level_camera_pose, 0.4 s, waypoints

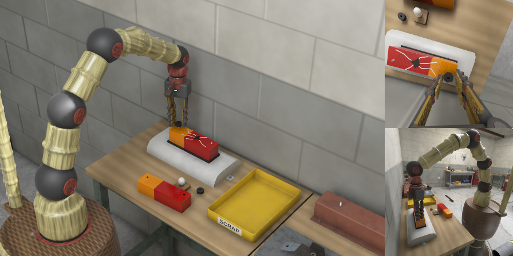R -56 1320 1933, 0 100 -1, -93 0 37, 34. Camera 1460, 0 57 82, 100 0 0
R486830733500600499407500537034

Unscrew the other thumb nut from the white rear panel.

R486830733499600500482500598034
